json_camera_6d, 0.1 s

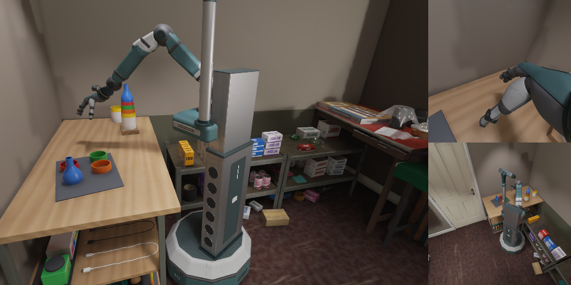R -686 -146 1269, -35 93 -3, -81 -29 52, 96, tips 15 -12 123, 21 105 124, 4 105 125. Base. Camera 1403, 6 -92 -40
{"arm": {"position": [-0.686, -0.146, 1.269], "rotation": [-0.474, -0.211, -0.855, -0.807, -0.285, 0.517], "gripper": 0.096, "thumb": [0.015, -0.012, 0.123], "index": [0.021, 0.105, 0.124], "middle": [0.004, 0.105, 0.125]}, "base": [0.000, 0.000, 0.000]}

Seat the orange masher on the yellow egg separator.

{"arm": {"position": [-0.666, -0.113, 1.230], "rotation": [-0.422, -0.196, -0.885, -0.848, -0.260, 0.462], "gripper": 0.096, "thumb": [0.015, -0.012, 0.123], "index": [0.021, 0.104, 0.125], "middle": [0.004, 0.105, 0.125]}, "base": [0.000, 0.000, 0.000]}
